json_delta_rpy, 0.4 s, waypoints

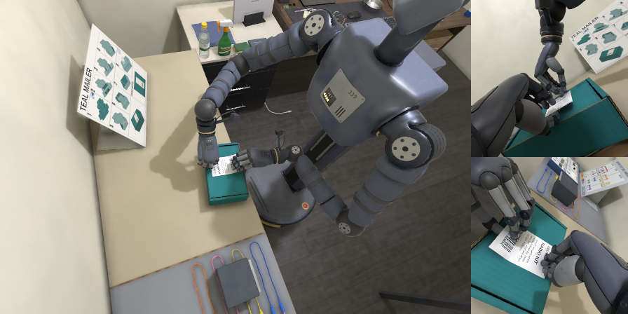R 499 -74 906, 0 0 -100, 25 97 0, 0, tips 14 42 123, 22 51 126, 4 50 125, -13 51 122, -28 53 110. L 408 -35 909, 69 -20 -69, -68 16 -72, 14, tips 18 -32 123, 21 -61 125, 4 -61 125, -12 -62 121, -27 -64 109. Base. Camera 669 267 1747, -28 -35 -90, -90 42 12

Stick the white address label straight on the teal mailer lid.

{"right": {"position": {"x": 0.7, "y": -0.4, "z": -1.3}, "thumb": {"thumb_x": 0.9, "thumb_y": 2.7, "thumb_z": 0.0}, "index": {"index_x": -0.7, "index_y": -1.3, "index_z": -0.5}, "middle": {"middle_x": 0.1, "middle_y": -0.5, "middle_z": -0.1}, "ring": {"ring_x": 0.0, "ring_y": -0.1, "ring_z": 0.0}}, "left": {"position": {"x": -0.3, "y": 0.3, "z": -7.9}, "rotation": {"roll": 0.6, "pitch": 0.6, "yaw": 0.0}, "grip": 0.48, "thumb": {"thumb_x": -4.4, "thumb_y": 31.3, "thumb_z": 2.7}, "index": {"index_x": 0.0, "index_y": -0.2, "index_z": 0.1}, "middle": {"middle_x": 0.0, "middle_y": -0.1, "middle_z": 0.0}, "ring": {"ring_x": 0.0, "ring_y": -0.1, "ring_z": 0.0}, "little": {"little_x": 0.0, "little_y": -0.2, "little_z": 0.0}}, "base": {"forward": 0.1, "left": 0.0, "turn_left": 0.0}}
